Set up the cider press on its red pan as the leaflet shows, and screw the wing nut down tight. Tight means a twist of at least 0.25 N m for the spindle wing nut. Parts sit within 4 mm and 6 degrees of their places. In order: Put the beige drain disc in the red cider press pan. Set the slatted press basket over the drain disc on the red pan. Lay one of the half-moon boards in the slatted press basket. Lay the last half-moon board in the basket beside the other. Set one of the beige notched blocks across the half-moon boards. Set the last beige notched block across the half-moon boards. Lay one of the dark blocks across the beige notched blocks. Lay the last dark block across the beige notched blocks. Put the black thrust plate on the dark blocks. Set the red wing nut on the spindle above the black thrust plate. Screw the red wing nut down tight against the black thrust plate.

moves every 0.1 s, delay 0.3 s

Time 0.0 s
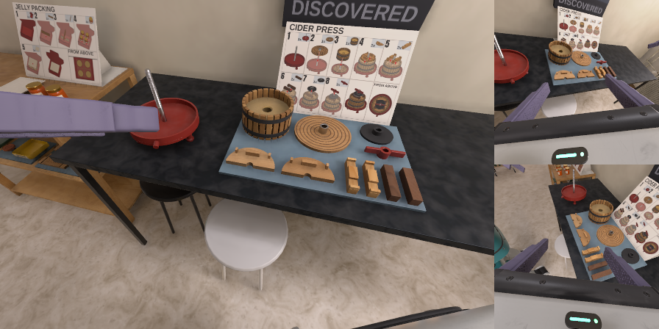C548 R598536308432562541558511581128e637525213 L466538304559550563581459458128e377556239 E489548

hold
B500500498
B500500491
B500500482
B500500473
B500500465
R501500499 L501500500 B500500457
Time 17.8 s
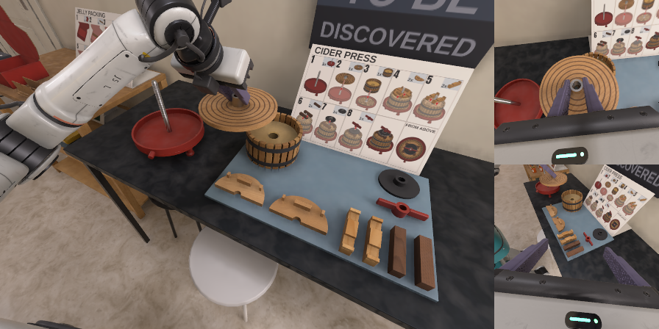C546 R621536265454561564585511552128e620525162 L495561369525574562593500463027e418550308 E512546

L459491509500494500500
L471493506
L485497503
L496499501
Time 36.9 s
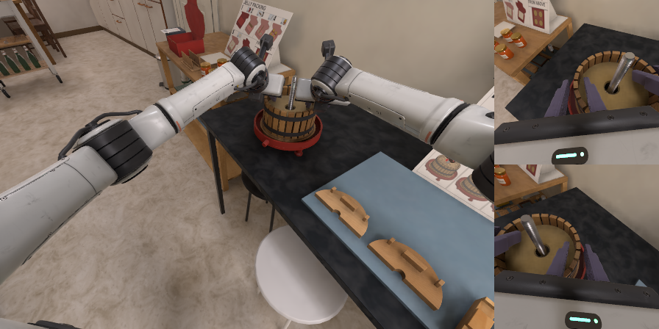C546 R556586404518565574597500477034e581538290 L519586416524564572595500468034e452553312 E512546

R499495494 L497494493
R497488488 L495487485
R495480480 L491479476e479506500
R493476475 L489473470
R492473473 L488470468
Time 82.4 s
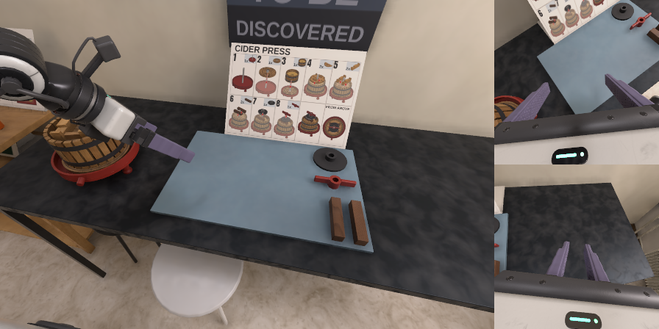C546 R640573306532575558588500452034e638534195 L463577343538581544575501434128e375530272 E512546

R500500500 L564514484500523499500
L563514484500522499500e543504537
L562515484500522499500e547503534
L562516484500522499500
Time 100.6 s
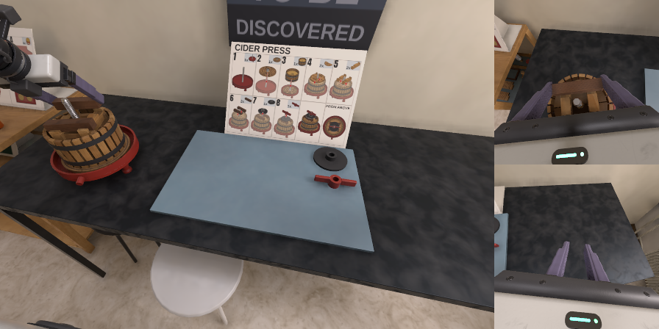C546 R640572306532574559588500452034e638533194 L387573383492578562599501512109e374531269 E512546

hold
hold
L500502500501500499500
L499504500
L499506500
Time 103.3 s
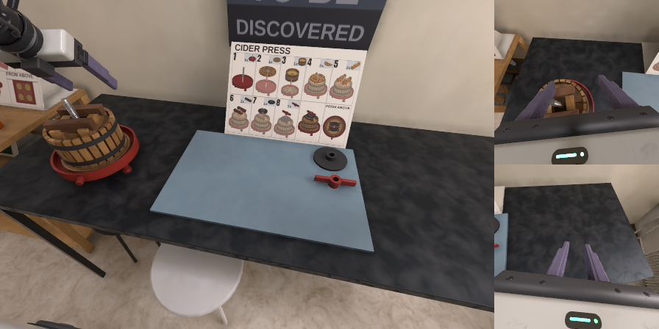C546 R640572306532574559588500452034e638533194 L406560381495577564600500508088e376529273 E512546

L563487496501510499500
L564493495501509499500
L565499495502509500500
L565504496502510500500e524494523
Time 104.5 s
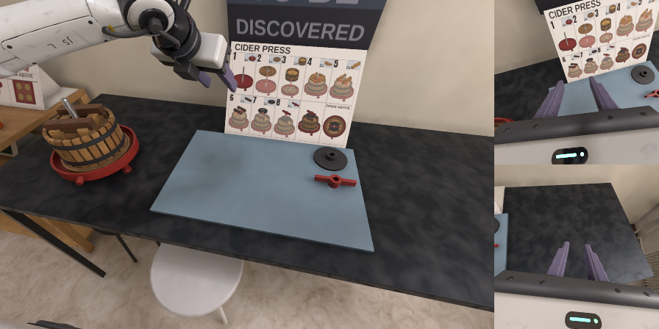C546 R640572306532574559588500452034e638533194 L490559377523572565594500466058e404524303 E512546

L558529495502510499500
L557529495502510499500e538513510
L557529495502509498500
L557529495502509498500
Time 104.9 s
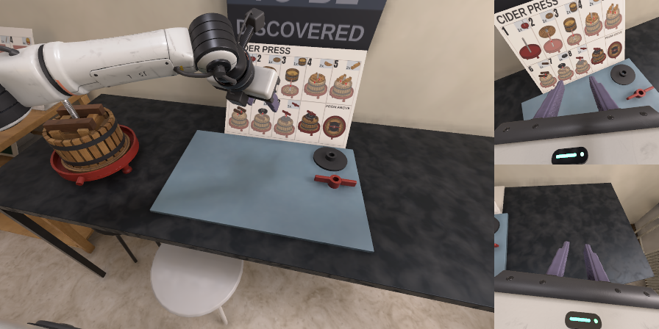C546 R640572306532574559588500452034e638533194 L516571376533570563589500454058e420528310 E512546

L556529495502509499500
L555529496502508499500
L550529496501506499500
L543528497501504499500e539514494
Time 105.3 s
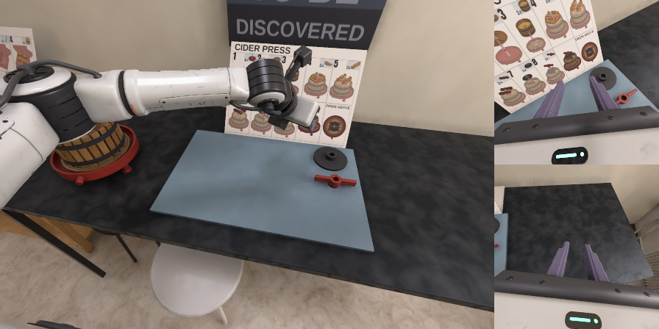C546 R640572306532574559588500452034e638533194 L541584374543568559581500442058e437535314 E512546

L531524498
L519519499
L508511501
hold
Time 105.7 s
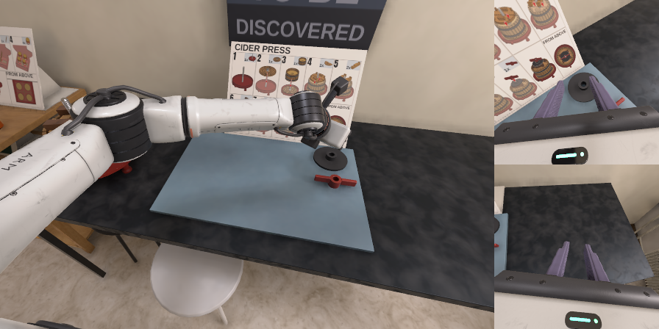C546 R640572306532574559588500452034e638533194 L562596372548567556576500435058e456542313 E512546

hold
hold
hold
hold
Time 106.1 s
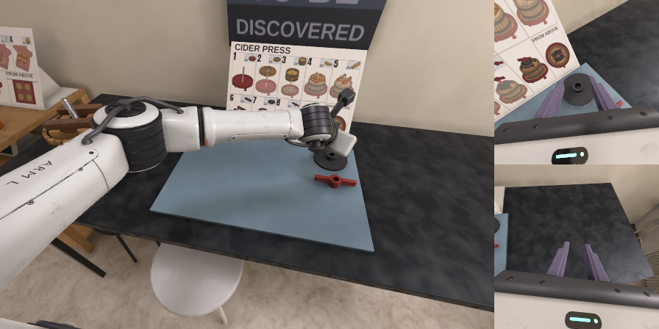C546 R640572306532574559588500452034e638533194 L566600372548567557576500435058e462545312 E512546

hold
L500500501
hold
L500500500
hold
L500501501
L503509503
L506518505
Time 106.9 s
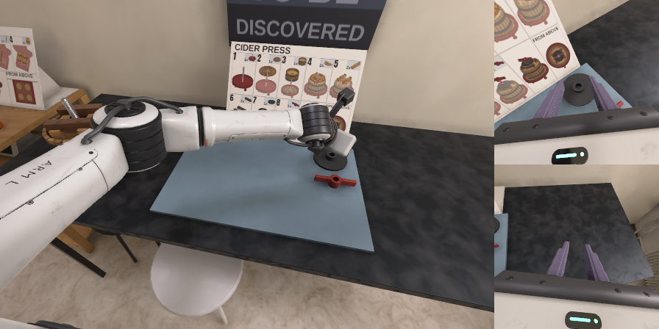C546 R640572306532574559588500452034e638533194 L565600372548567557576500435058e462545312 E512546

L507522507
L506522507
L505517505
L503511503500500500460
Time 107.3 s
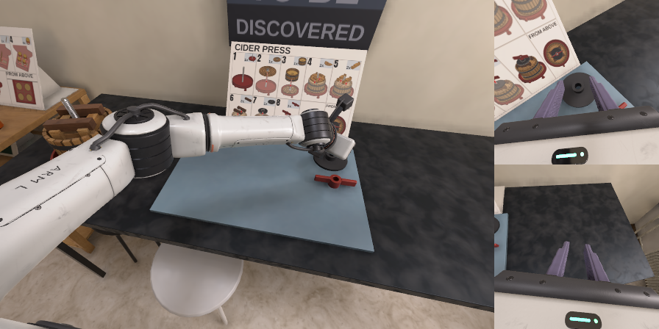C546 R640572306532574559588500452034e638533194 L567604374548567557576500435058e464547311 E512546

L502505502500500500460
L501503501500500500460
hold
hold
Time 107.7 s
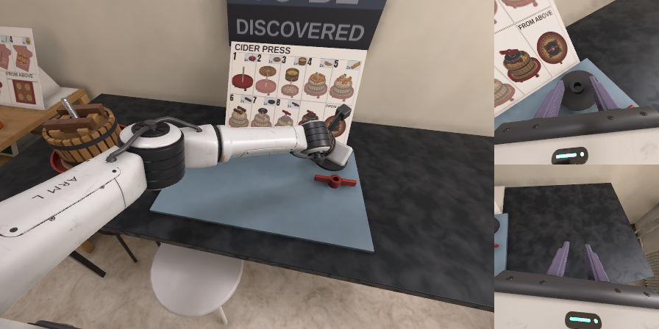C546 R640572306532574559588500452034e638533194 L569612376548567557576500435058e469551308 E512546

L500500499500500500460
L499500500500500500490
L499500500500500500490
L500500500500500500490
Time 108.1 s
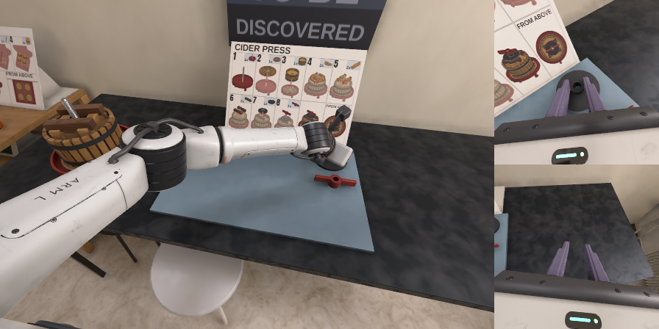C546 R640572306532574559588500452034e638533194 L569613376548567557576500435032e470552308 E512546

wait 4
L497489500
L491479500500499500500
L475472501500497499500
L457473500500494499500
L444476501501488500500e452487511
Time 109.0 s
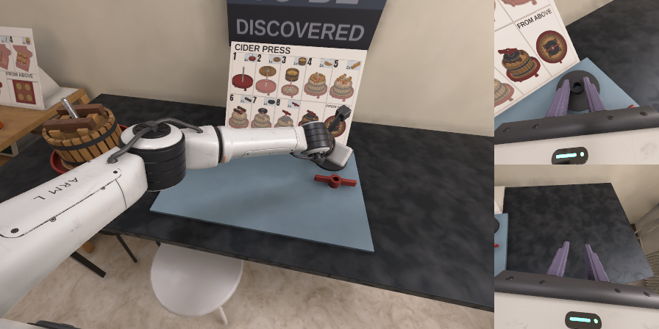C546 R640572306532574559588500452034e638533194 L568612376548567556576500435032e469551308 E512546

L440477501500483500500e457487507
L437478501500481500500e460488504
L434477502501479500500e461490501
L432476501501478500500e464489499
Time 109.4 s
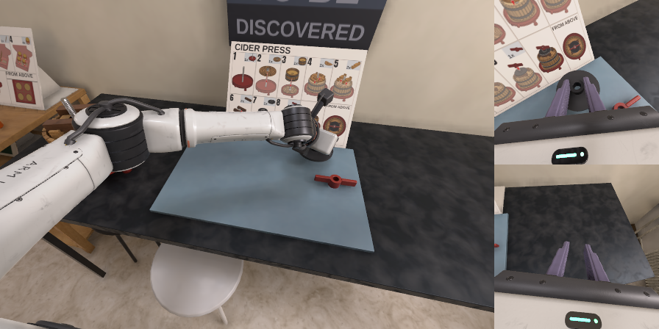C546 R640572306532574559588500452034e638533194 L552601376542567561583500444032e452546313 E512546

L432476501500478500500e467487498
L432477500500478500500e468489496
L432477500500478500500e468490494
L431476500501478500500e470489493
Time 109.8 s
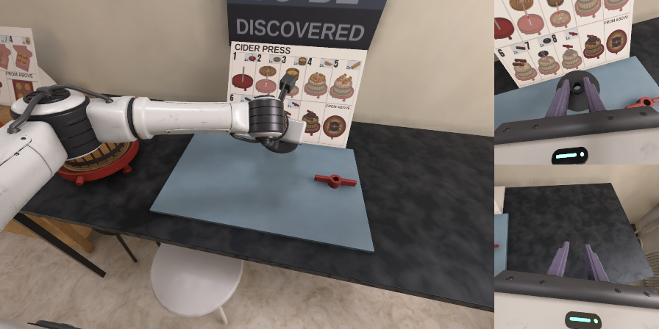C546 R640572306532574559588500452034e638533194 L523592375521567571596500471032e435542313 E512546

L431477499501477500500e471490492
L432476499501477500500e472488491
L431476498500478500500
L431476498500478501500
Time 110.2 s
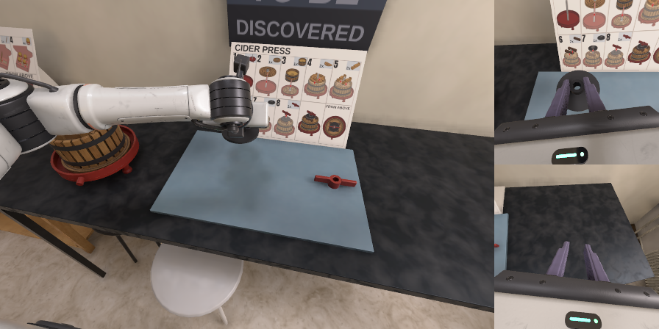C546 R640573306532574559588500452034e638533194 L493584374498567574600500503032e421537311 E512546

L432476497501477501500
L432476497501477500500
L432476496501478500500e476487485
L432477496500479501500e477481484
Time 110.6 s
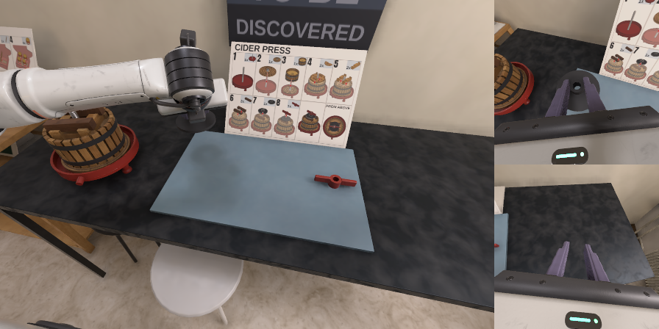C546 R640572306532574559588500452034e638533194 L464574373474568569594500535032e409533306 E512546

L435477496500480501500e479484484
L440478496501484500500
L447481496501489501500
L459484498
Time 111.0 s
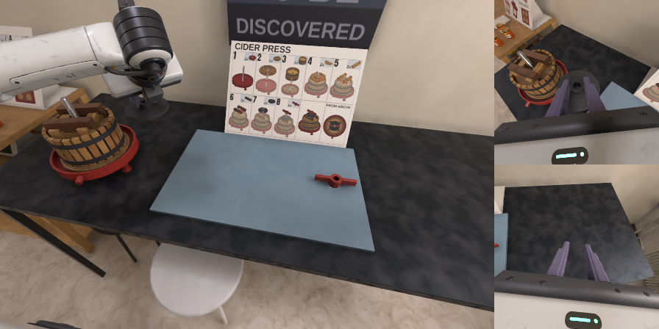C546 R640572306532574559588500452034e638533194 L434564371453567557577500563032e399527299 E512546

L472489499500498500500
L485494499
hold
hold
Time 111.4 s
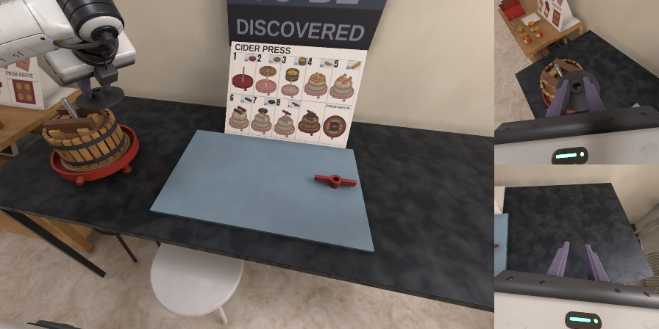C546 R640572306532574559588500452034e638533194 L411557369444567548565500576032e390525292 E512546

L501498500
L499498500
L489499502501500501500
L479500504
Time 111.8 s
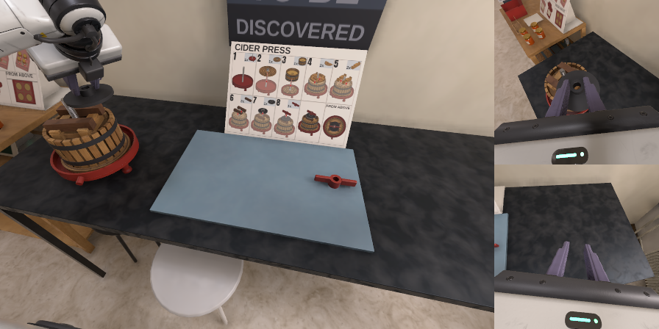C546 R640572306532574559588500452034e638533194 L407556369444568548565500576032e388525290 E512546

L471501505
L467500506
L470499506500500501500
L476500505
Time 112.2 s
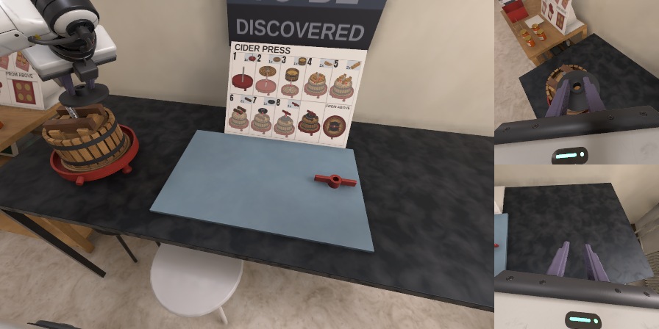C546 R640572306532574559588500452034e638533194 L403556370443567548565500576032e386526288 E512546

L484500503
L489501501
L495502501
L498504500
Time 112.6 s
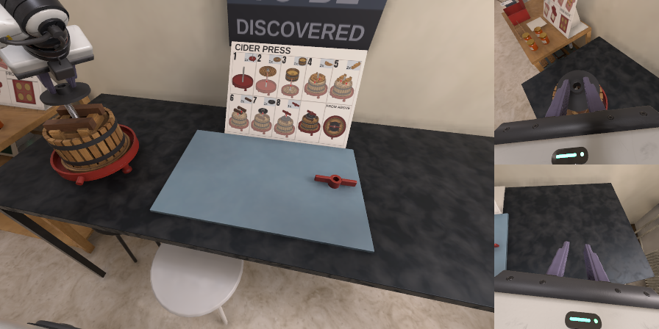C546 R640572306532574559588500452034e638533194 L390557372443567548565501576032e382527282 E512546

L499505500
L500506499
L500509499
L501513500
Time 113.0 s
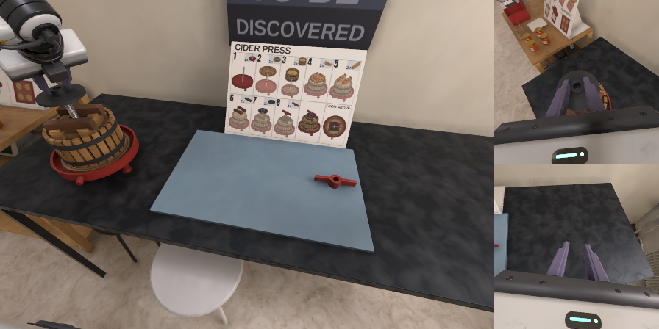C546 R640572306532574559588500452034e638533194 L386559373443567548565501576032e381528281 E512546

L501517500
L501518499
L500514499e499500498
L501508500
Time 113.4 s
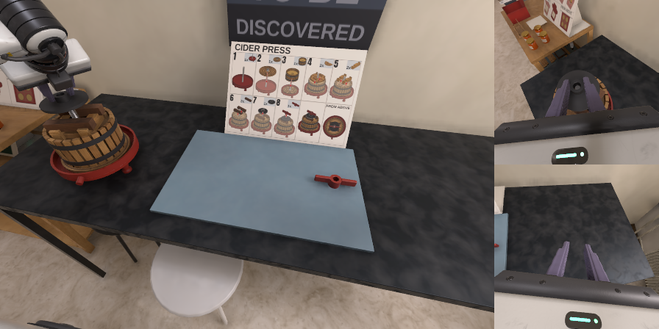C546 R640572306532574559588500452034e638533194 L386563373443567548565501576032e381529281 E512546

L501502500
hold
hold
hold
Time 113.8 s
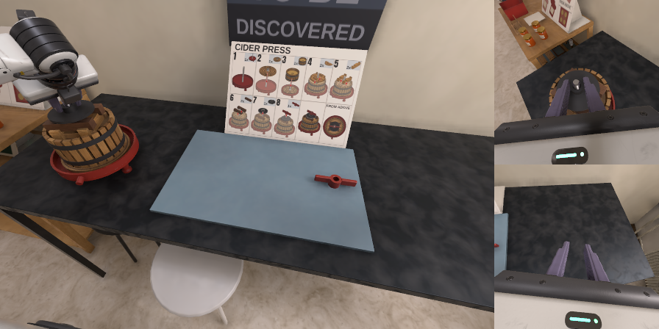C546 R640572306532574559588500452034e638533194 L386570373443566548565501576032e380530280 E512546

hold
L501498499
L501498498
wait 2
L501499499500500500520
hold
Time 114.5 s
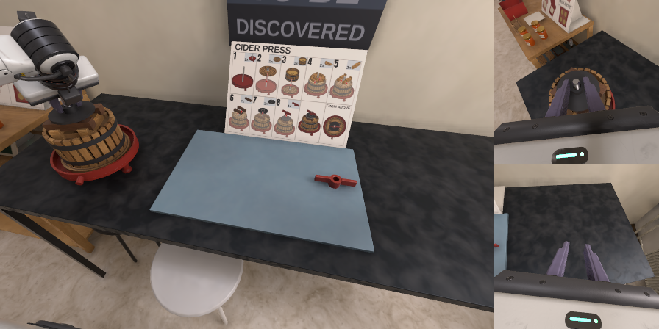C546 R640572306532574559588500452034e638533194 L386570373443566548565501576032e380530280 E512546

L501498499
hold
hold
hold
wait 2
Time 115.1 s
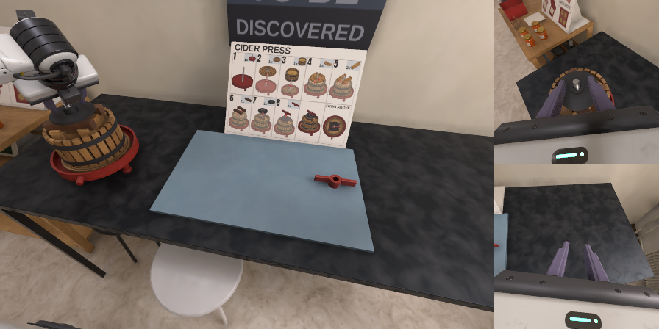C546 R640572306532574559588500452034e638533194 L387570373443566548565500576052e380530280 E512546

hold
hold
L499501500
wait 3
L506493494
L515486488
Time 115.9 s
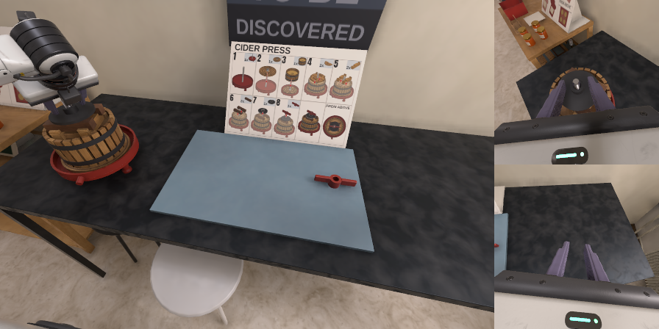C546 R640572306532574559588500452034e638533194 L386570373443566548565501576052e380530280 E512546

L529483485500501500500
L542486484500503500506
L551495488499509500500
L555505492498515499500
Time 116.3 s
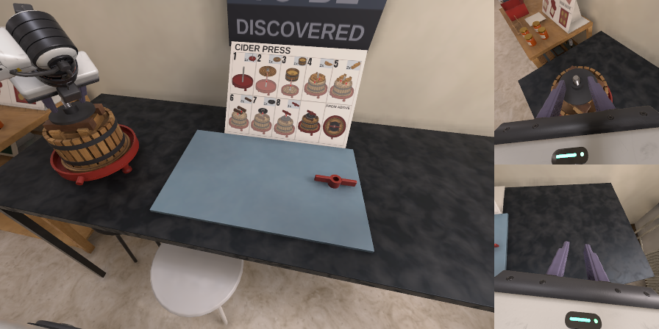C546 R640572306532574559588500452034e638533194 L391566369443566548565500576052e380530280 E512546

L560512495498522498500e505499506
L566514497498527498500e504499505
L569515496497529498500e506501507
L570516495496529499500e508503510
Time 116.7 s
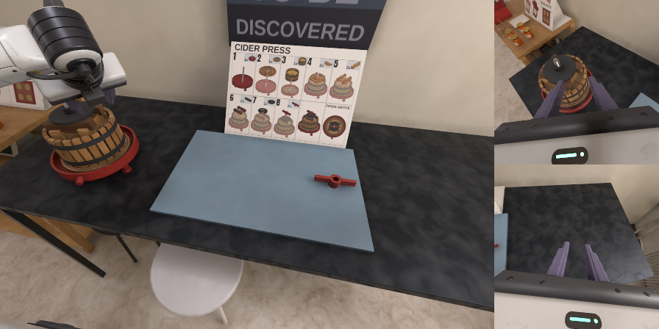C546 R640572306532574559588500452034e638533194 L414565365453567557577501564058e383529285 E512546

L570516494496529499500e509502511
L570516494497530499500
L570515493497530499500
L570515492496530499500
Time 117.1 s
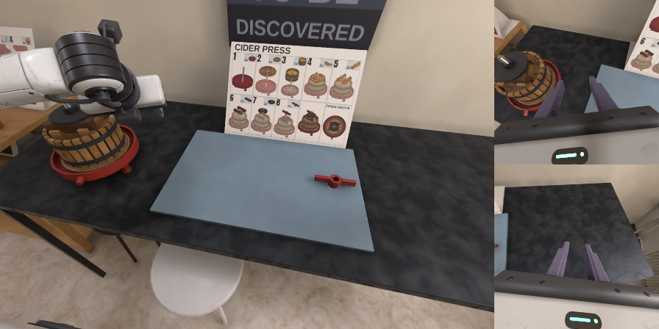C546 R640572306532574559588500452034e638533194 L444572364481571568597501525058e387529288 E512546

L569515492497530500500e519503516
L569515491497530500500e522501517
L569514491497530500500
L568515491497530501500
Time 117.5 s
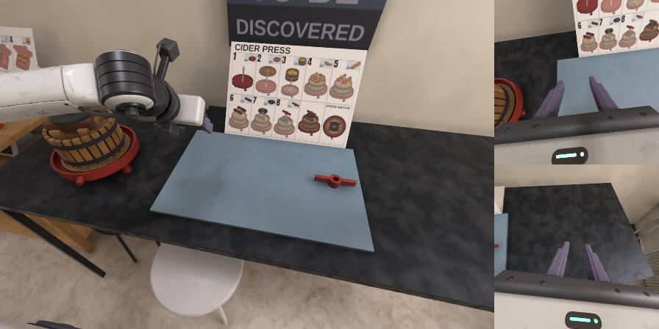C546 R640572306532574559588500452034e638533194 L475579361512574566598501481058e393531295 E512546

L568515490497529501500
L568515489498529501500e539504519
L567515489498530502500
L565514490498530502500
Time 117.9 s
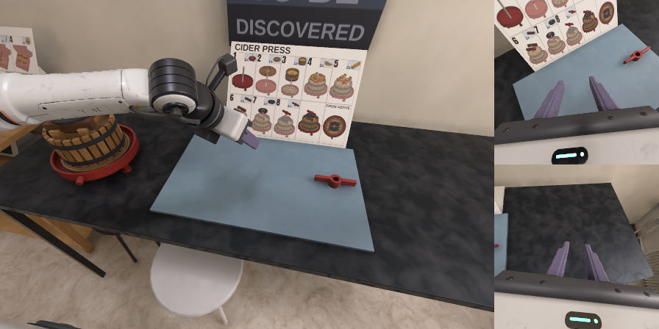C546 R640572306532574559588500452034e638533194 L505585357537578551580501440058e405532304 E512546

L565515490499529502500
L563515490499527501500
L558516491500520501500
L550518493500513501500
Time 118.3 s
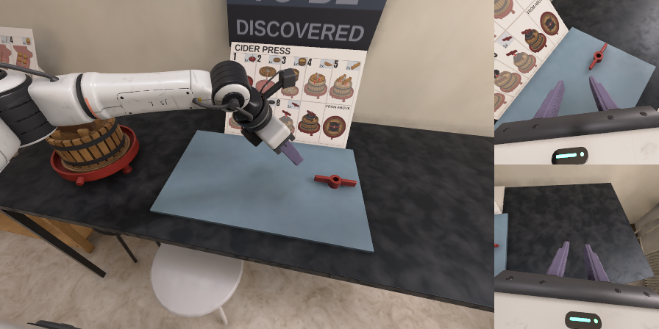C546 R640573306532574559588500452034e638533194 L534592353552581527546500411058e424535312 E512546

L537518496500507500500
L524517499
L511511500
hold
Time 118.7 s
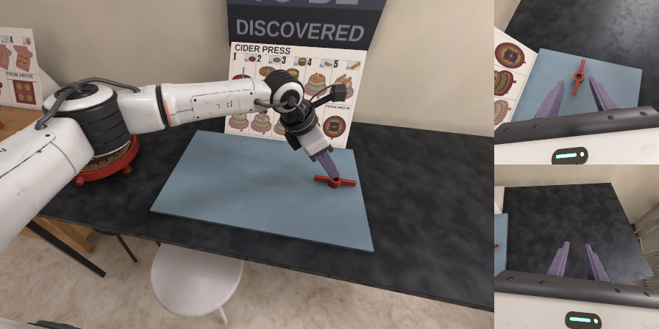C546 R640573306532574559588500452034e638533194 L556599349556582512521500402058e448541314 E512546

hold
hold
L500500501
hold
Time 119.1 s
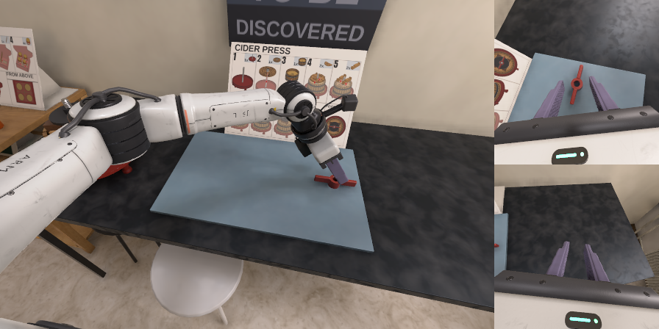C546 R640572306532574559588500452034e638533194 L562603349556582511519500402058e455544313 E512546

L502504501
L505513502
L507520502
L508522502
L507518501
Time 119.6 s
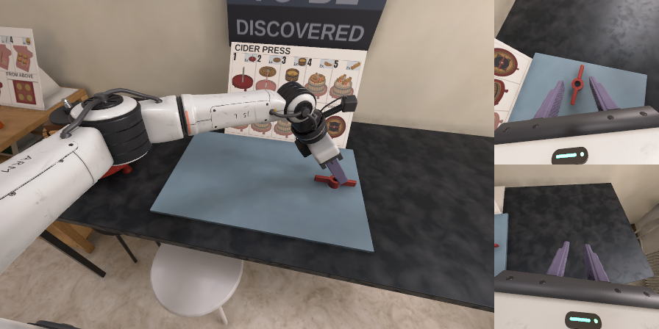C546 R640572306532574559588500452034e638533194 L563605349556582511520500402058e455544313 E512546

L504514501
L502508501501500500460
L501504500501500500460
L501502500500500500460
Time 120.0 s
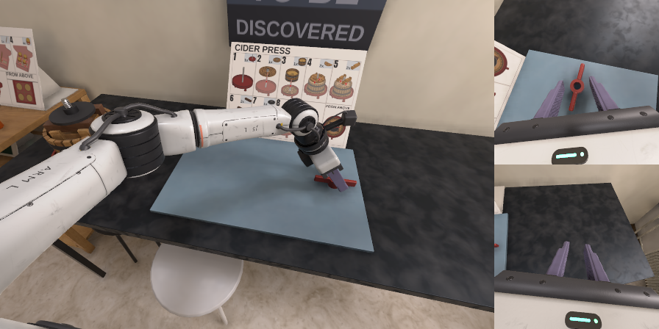C546 R640573306532574559588500452034e638533194 L566613350556582511519500402058e460549312 E512546

L500501500500500500460
L499500500500500500469
hold
hold
